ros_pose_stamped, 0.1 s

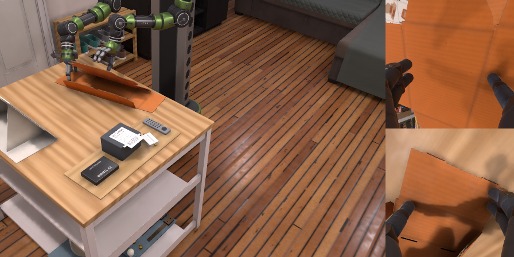R 607 -224 18, 0 0 -100, -88 -48 0, 110, tips 0 -63 146, 12 64 146, -12 64 146. L 587 -42 112, 87 1 -49, -49 -2 -87, 113, tips 0 67 145, 12 -63 147, -12 -63 147. Base. Camera 1905 957 1051, -73 -28 -63, -40 91 6
right_pose: {position: {x: 0.6073, y: -0.2238, z: 0.0178}, orientation: {x: 0.861, y: -0.509, z: 0.000, w: 0.002}}
right_gripper: {position: 0.1104}
right_thumb: {thumb_x: 0.0000, thumb_y: -0.0635, thumb_z: 0.1460}
right_index: {index_x: 0.0115, index_y: 0.0640, index_z: 0.1463}
right_middle: {middle_x: -0.0115, middle_y: 0.0641, middle_z: 0.1462}
left_pose: {position: {x: 0.5871, y: -0.0418, z: 0.1119}, orientation: {x: -0.617, y: 0.602, z: -0.358, w: 0.357}}
left_gripper: {position: 0.1127}
left_thumb: {thumb_x: 0.0000, thumb_y: 0.0667, thumb_z: 0.1452}
left_index: {index_x: 0.0115, index_y: -0.0631, index_z: 0.1466}
left_middle: {middle_x: -0.0115, middle_y: -0.0632, middle_z: 0.1468}
base: {forward: 0.0000, left: 0.0000, turn_left: 0.000}

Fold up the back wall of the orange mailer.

right_pose: {position: {x: 0.6044, y: -0.2251, z: 0.0051}, orientation: {x: 0.861, y: -0.508, z: -0.002, w: 0.005}}
right_gripper: {position: 0.1083}
right_thumb: {thumb_x: 0.0000, thumb_y: -0.0634, thumb_z: 0.1464}
right_index: {index_x: 0.0115, index_y: 0.0620, index_z: 0.1471}
right_middle: {middle_x: -0.0115, middle_y: 0.0621, middle_z: 0.1470}
left_pose: {position: {x: 0.5440, y: 0.0252, z: 0.1208}, orientation: {x: -0.584, y: 0.495, z: -0.486, w: 0.423}}
left_gripper: {position: 0.1128}
left_thumb: {thumb_x: 0.0000, thumb_y: 0.0662, thumb_z: 0.1453}
left_index: {index_x: 0.0115, index_y: -0.0630, index_z: 0.1466}
base: {forward: 0.0002, left: 0.0002, turn_left: 0.000}
